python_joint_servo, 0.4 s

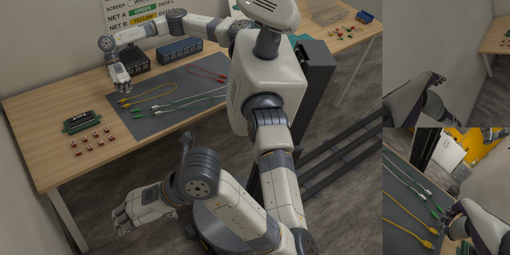R joints 70 47 -79 66 -65 90 75, 543 -294 100, 0 0 -100, -52 86 0, 4, tips 16 38 125, 23 57 126, 6 56 126, -10 40 66, -21 39 59. L joints -4 81 50 112 87 -101 16, 397 483 429, 0 0 -100, -100 0 0, 96, tips 15 12 123, 21 -106 124, 4 -106 125, -13 -107 122, -28 -104 102. Torso joints 711. Base. Camera 344 806 1097, -7 -66 -75, -100 5 4
right.servo_j([1.220, 0.815, -1.375, 1.149, -1.134, 1.573, 1.303])
right.gripper.move(0.004)
right.move_thumb(0.016, 0.038, 0.125)
right.move_index(0.023, 0.057, 0.126)
right.move_middle(0.006, 0.056, 0.126)
right.move_ring(-0.010, 0.040, 0.066)
right.move_little(-0.021, 0.039, 0.059)
left.servo_j([-0.071, 1.418, 0.874, 1.957, 1.521, -1.754, 0.271])
left.gripper.move(0.096)
left.move_thumb(0.015, 0.012, 0.123)
left.move_index(0.021, -0.106, 0.124)
left.move_middle(0.004, -0.106, 0.125)
left.move_ring(-0.013, -0.107, 0.122)
left.move_little(-0.028, -0.104, 0.102)
torso.move(0.711)
base.move(0.000, 0.000, 0.000)

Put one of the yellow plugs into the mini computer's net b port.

right.servo_j([1.202, 0.802, -1.379, 1.124, -1.140, 1.561, 1.281])
right.gripper.move(0.010)
right.move_thumb(0.015, 0.034, 0.125)
right.move_index(0.023, 0.060, 0.126)
right.move_middle(0.006, 0.060, 0.126)
right.move_ring(-0.010, 0.041, 0.066)
left.servo_j([-0.071, 1.419, 0.873, 1.957, 1.521, -1.753, 0.272])
